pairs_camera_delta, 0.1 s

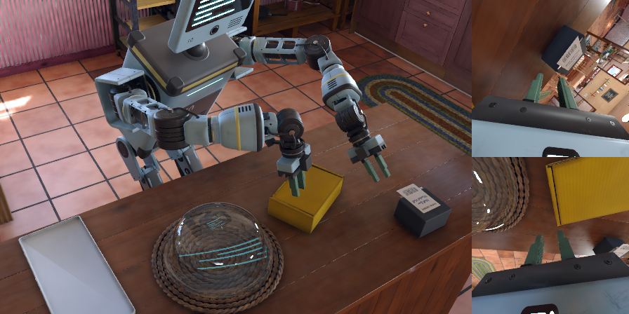R 178 90 1379, 18 84 51, 54 -52 66, 28. L 462 60 1540, 47 88 -4, 66 -39 -65, 30. Base. Camera 1104, 5 -78 -63

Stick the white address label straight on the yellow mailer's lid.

R: position x=+0 y=+1 z=+1 rotation rx=+0.0 ry=-0.1 rz=+0.1 | L: position x=+18 y=-1 z=+7 rotation rx=-0.4 ry=+8.0 rz=-3.6 | base forward=+0 left=+0 turn_left=+0.0
